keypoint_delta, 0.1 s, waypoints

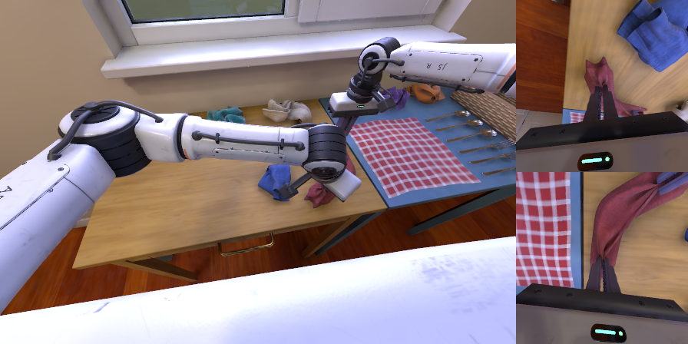R 263 434 429, 0 100 0, -99 0 -11, 6. L 194 430 254, 37 88 29, -62 0 79, 6. Base. Head -8 55. Camera 1274, 0 82 57, 100 0 0

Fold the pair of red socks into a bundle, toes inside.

R500500500516499502484499498 L500500500490500512510500487 B500500500 E501500
